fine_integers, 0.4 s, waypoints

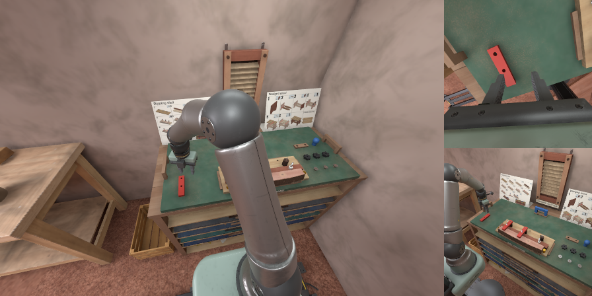R 480 218 143, 0 0 -100, -30 -95 0, 46. Base. Camera 13 134 718, 71 -14 -69, -19 -98 0
48025,21779,14280,-31040,4793,-3,4575,0,0,0

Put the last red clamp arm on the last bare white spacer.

48093,26249,10618,-31435,-132,11,4575,0,-13,0
